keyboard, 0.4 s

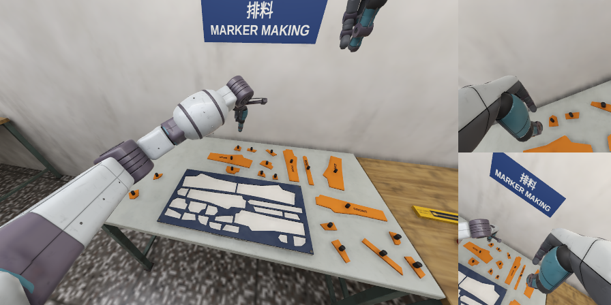R 263 23 415, 0 100 0, 20 0 98, 13, tips 21 34 153, 23 82 155, 8 54 93. L 56 405 719, -1 100 5, 1 5 -100, 13, tips 22 -35 153, 23 -81 154, 9 -54 93. Base. Camera 603, 0 63 78, 100 0 0

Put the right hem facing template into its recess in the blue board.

R> x1 L> d61 f65 w25 i1 q2
